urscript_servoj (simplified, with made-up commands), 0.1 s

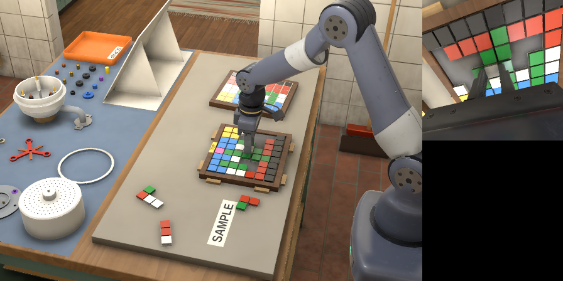R joints 26 44 85 0 51 -26, 484 -209 59, 0 0 -100, 1 100 0, 25. Torso joints 501. Base. Camera 276 1036 1035, 20 -77 -61, -97 -25 0
servoj([0.4597, 0.7688, 1.4909, 0.0047, 0.8833, -0.4489])
rq_move(198)
set_torso([0.501])
set_base([0.000, 0.000, 0.0000])

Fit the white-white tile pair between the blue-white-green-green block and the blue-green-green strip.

servoj([0.4601, 0.7689, 1.4930, 0.0043, 0.8819, -0.4490])
rq_move(162)
set_base([0.000, 0.000, -0.0001])
